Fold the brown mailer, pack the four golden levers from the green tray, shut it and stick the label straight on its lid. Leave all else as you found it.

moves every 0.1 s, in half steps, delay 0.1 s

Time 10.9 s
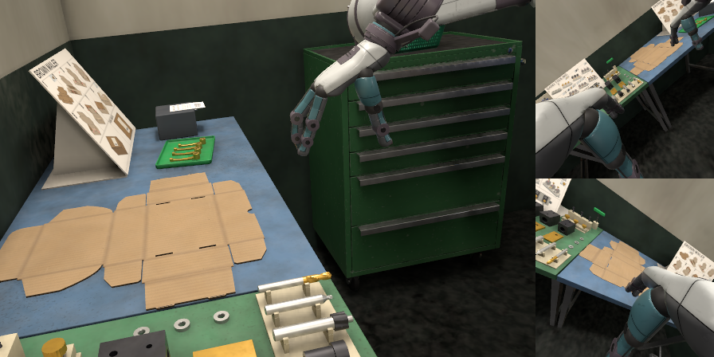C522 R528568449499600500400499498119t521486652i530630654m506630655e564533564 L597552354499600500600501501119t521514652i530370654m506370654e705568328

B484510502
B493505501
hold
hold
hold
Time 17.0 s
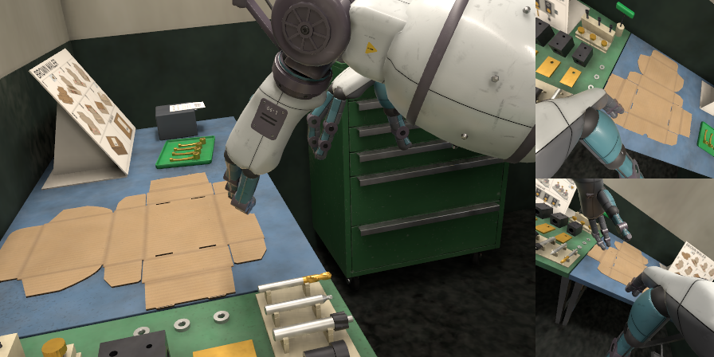C522 R533568445500600500400500497119t521486652i530630654m506630655e571533559 L491557413503553585555429543119t521514652i530370654m506370654e608544339

L459490501498482495500e473460508
L460488497497482497500e477460508
L464488494497484497500e479462509
L468486494497484497500e482462508
L471488492497484497500e484468507
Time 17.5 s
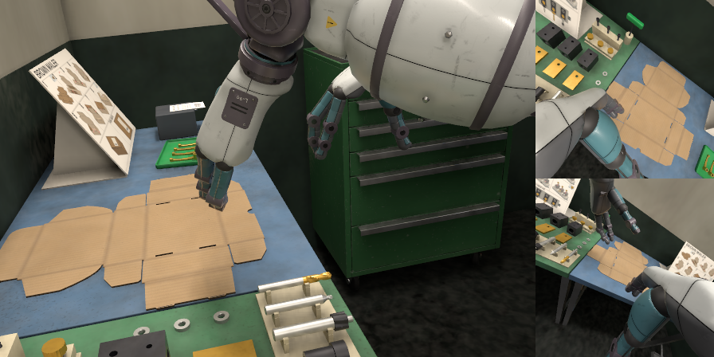C522 R533568445500600500400500497119t521486652i530630654m506630655e571533559 L479554413493555583545427552119t521514652i530370654m506370654e601534342

L471486491496484499500e484468507
L474488490496486499500e487470506
L476486490496488499500e489472506
L480490490496490499500e489476506
L482490491498490499500e492478503
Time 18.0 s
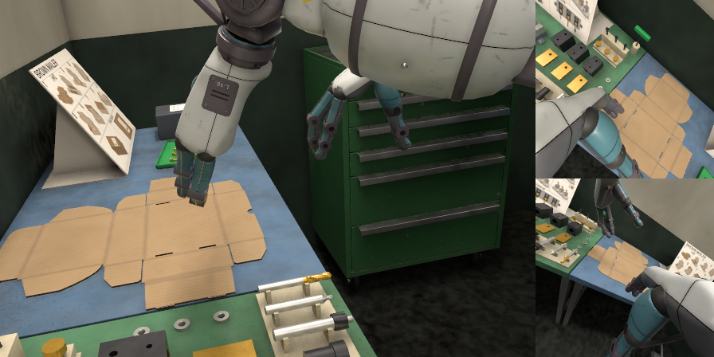C522 R533569445500600500400500497119t521486652i530630654m506630655e571533559 L472551410483557580536428559119t521514652i530370654m506370654e597526344

L486490492498492499500e494484504
L490492494498494499500e494486504
L491492494497494501500e497488501
L493498495e497494501
L497498497500498500500e501492498
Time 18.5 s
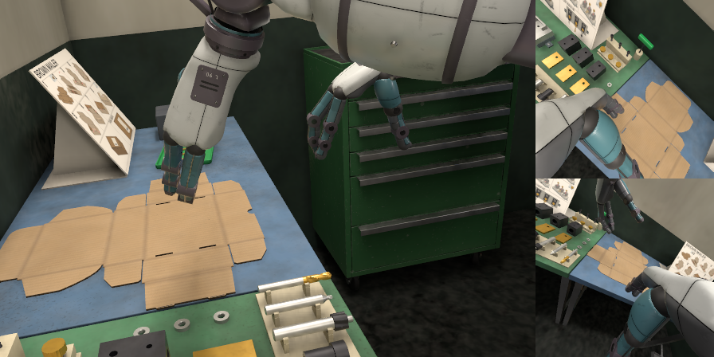C522 R533569445500600500400500497119t521486652i530630654m506630655e571533559 L468549408478559578531428563119t521514652i530370654m506370654e595521345

Le501494498
hold
hold
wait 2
Rt518510503i501507497m500503500
Rt556543498i503521490m500517497
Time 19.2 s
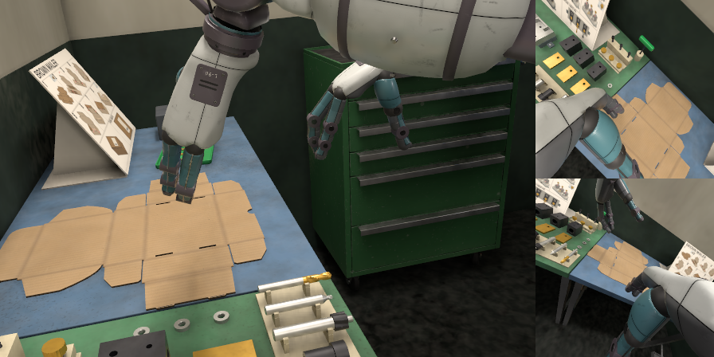C522 R533569445500600500400500497119t521486652i530630654m506630655e571533559 L468549408478559578531428563119t521514652i530370654m506370654e595520345

Rt574580477i506538476m500533491
Rt553606452i506539472m501545481
Rt505602442m501541476
Rt479567459m501521485
Rt475532481i501507492m500512489
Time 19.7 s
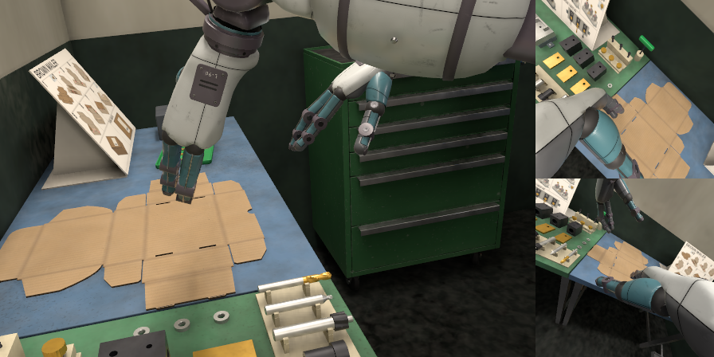C522 R533569445500600500400500497059t601594611i536667631m506678637e571533559 L468549408478559578531428563119t521514652i530370654m506370654e595520345

Rt485511496i501504496
R497502503t492505499i501507491m500504496 L494502500
R464508526497494501500m500502498 L460522497
R424518556495488502500t500500499m500500499 L419544493
R400526576493484501500t500500499e529506583 L395562494
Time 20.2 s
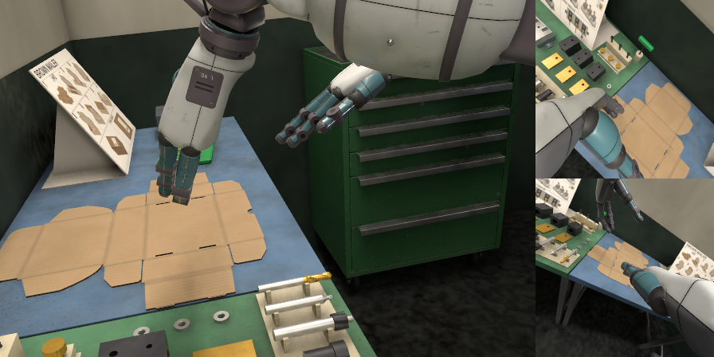C522 R531569446499600500400499496034t573628592i537674624m507690626e571534561 L465550407478559578531428563119t521514652i530370654m506370654e593521347

R397526579491484501500t500500499e531504579 L394568496
R400522576490484503500t499501500e532506571 L423584493
R404522573490484504500m500499500e530508559 L456598491
R404522573490484504500e527508552 L482574491
R402522573490484503500m500504494e522508541 L493530495
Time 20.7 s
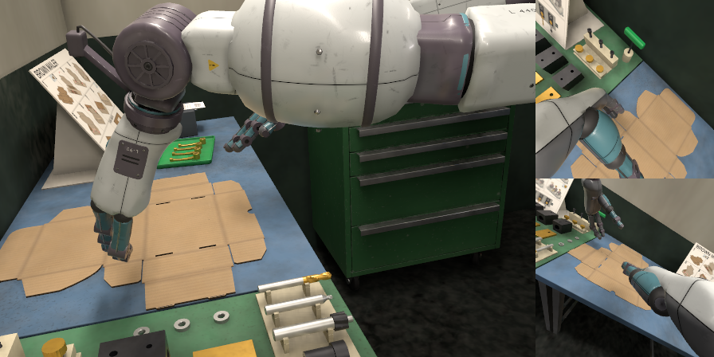C522 R505575465499600493402498481032t573628592i537674624m506685631e579535579 L443570406479559578531428562119t521514652i530370654m506370654e579524371

R401524574490484503500t501500500e518506531
R401524574491484505500
R400524576491484505500t498500500
R400524576490484504500t496501500m500499500 L500502500
R400530572490484503500m500504495
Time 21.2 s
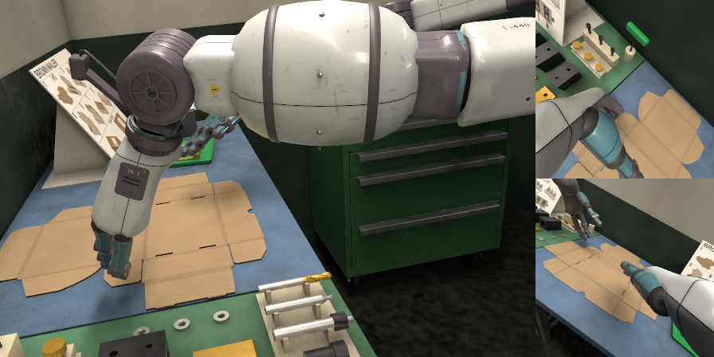C522 R480581484499599487406494466033t576627591i537674624m506686631e582536585 L442574405478559578531429563119t521514652i530370654m506370654e579526372

R400536565492484503500t491503501
R408558541494490504500t494503500e480518449
R423578514t498501500e478524433
R453562498t502499500m500499500
R482526497
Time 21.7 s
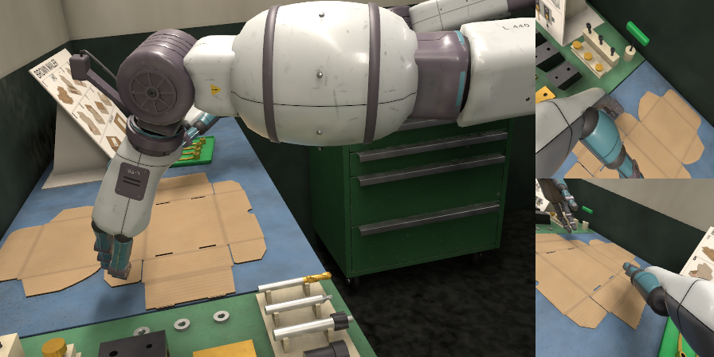C522 R456593497500598480410491457031t570629592i537674624m506686630e578541575 L442574405477559578531429563119t521514652i530370654m506370654e579526372

Rt502499500m500499500
Rt501500500m500507492
hold
hold
R499504497
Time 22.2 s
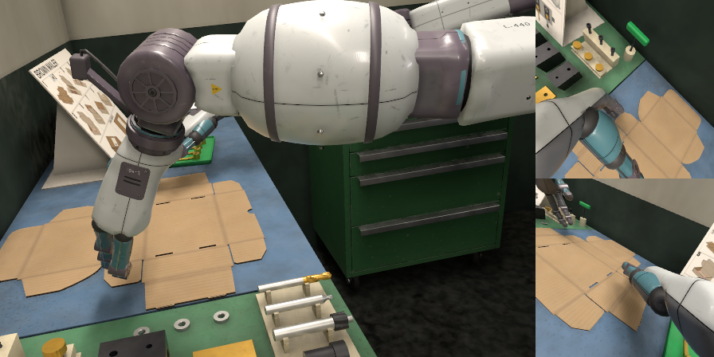C522 R453596497499598481410490457032t573628592i537674624m506686631e577542572 L442573405477559578531429563119t521514652i530370654m506370654e579526372

R499502497m500500499 L498502499
hold
Rt500500499m500499500
Rt500500499m500505493
Rt499500500
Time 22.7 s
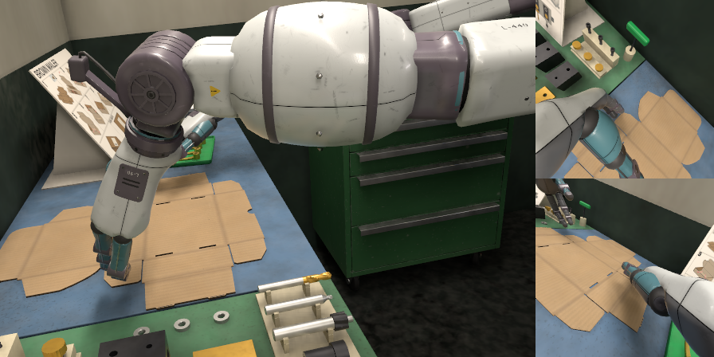C522 R453597496499598481410490457030t573628592i537674624m506683634e577542572 L442574405477559578531429563119t521514652i530370654m506370654e579526372

R498512499 L500512500
R499536497t500500501 L498538499
R505550498 L503554503
R516540502m500499500 L510542513
R530518510m500504495 L521520522
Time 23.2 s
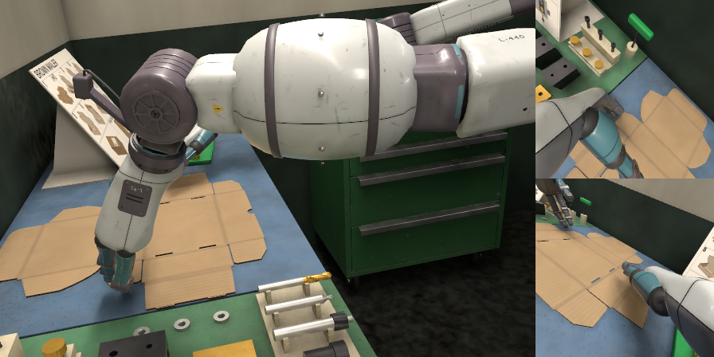C522 R453603496499598481410490457032t573628592i537674624m507686630e578545570 L442580405478559578531428563119t521514652i530370654m506370654e579529373

R546510521t501500500m500497502 L536508529
R554510526m499502496e527502561 L547506532m498496500
R555506531t499501500m499502497 L553506534e536512443
R557506529m499502496 L556506531503500499500m497495500
R558504528t499500500m499501496 L559506530
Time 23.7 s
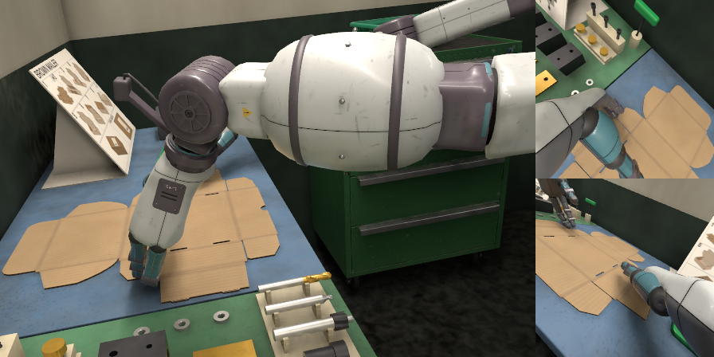C522 R464605500496598480410488457034t574627592i537674624m507689627e585547584 L451582412476560577531430564119t521514652i530370654m507373655e586533362

R560506522t498501500 L563508525m497495499
R561504520t499500500m500498500 L565508522m497494499
R562500518m500499498 L565508520
R560500518i501504495m500499500e534492548 L565508520m496494499e536502458
R560502518 L565508520
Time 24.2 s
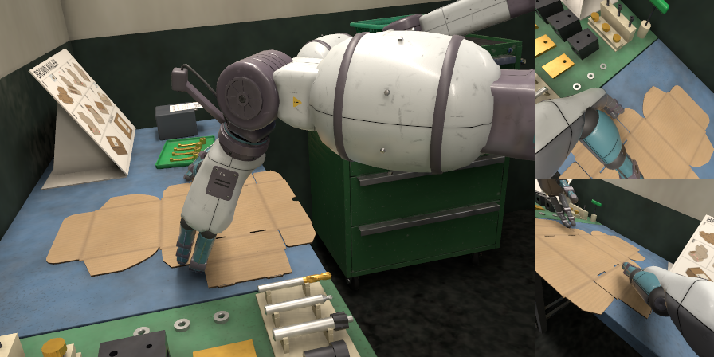C522 R480605506497598481410489457034t572628592i537674624m506690623e595548598 L467582418476559577531430564119t521514652i530370654m507371655e596536349

R560500518i500500499m500499502 L565508520m496493499
R549502513i501504495 L552508515
R526502506m501499503 L529508508
Ri500503496m501499503
Rm501498504 Lm496494500
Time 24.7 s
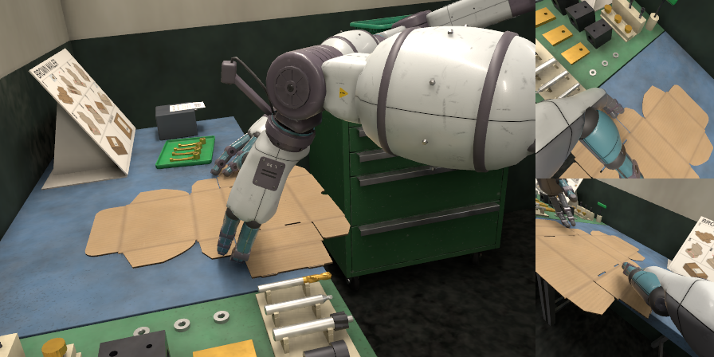C522 R494605510498598481410489457035t572628592i538676622m506691622e603547608 L481582422476559577532430564119t521514652i530370654m506370654e603536341

Ri500501499
R499492497i500501499 L498498499
R501472492502500501500i501504495m500497503 L490478498503498497500m497492499
R517464479500500504500i501504495m500498503 L475468488511494494500
R552482456501500509500m500501500 L455476473526486489500m501500499
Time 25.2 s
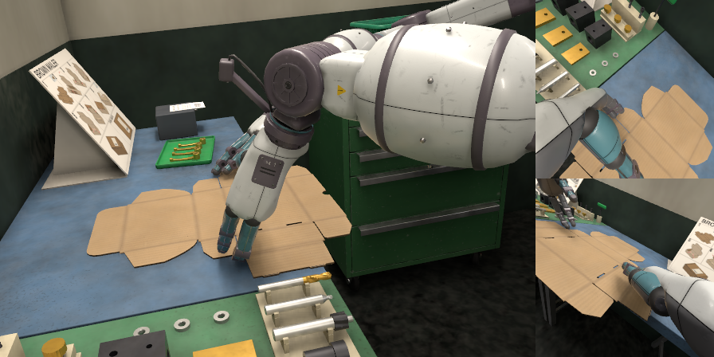C522 R494603509498598481410490457034t572628592i537676622m507689626e603546608 L480580422477559577531429563119t521514652i530370654m503366655e602536341

R581508442504500512500i500503496e524520514 L441492463535478484500m503505500e480508524
R591516435502500516500e528530511 L434500460540476482500e475510531
R591516435502502516500e528538505 L432498460539476483500m502504501
R591518435503502514500 L437504459539476483500
R591516435503500514500 L436500461539474483500
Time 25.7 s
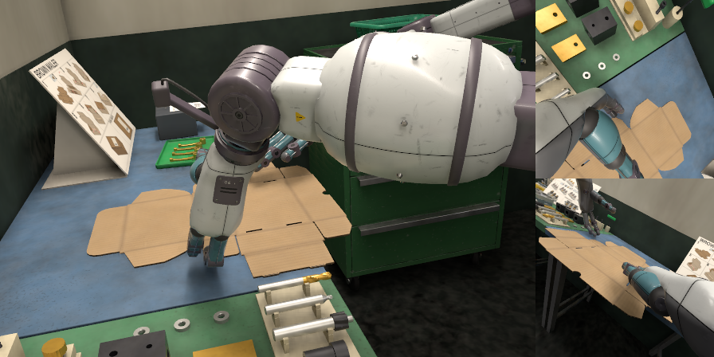C522 R512602495486597482411480458036t572628592i538678619m507690626e609552611 L465576414469538587510410542119t521514652i530370654m505369654e596537349

R593518436502500516500 L436502461537474483500
R591518435502500516500e521558480 L445500469529480488500
R591518435503500514500e517558474 L471500486516488493500
R573514447502500512500e512548475 L493500497
R539508473501500507500
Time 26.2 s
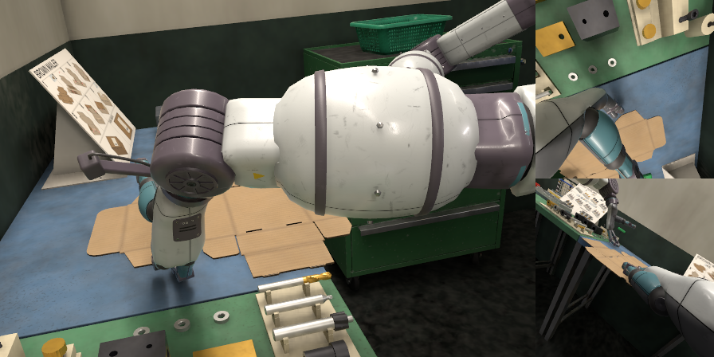C522 R535606479472595484415468459036t572628592i537678619m507690626e615567606 L450575406457517589492402515119t521514652i530370654m506370655e587539361

R512502492
hold
hold
hold
hold
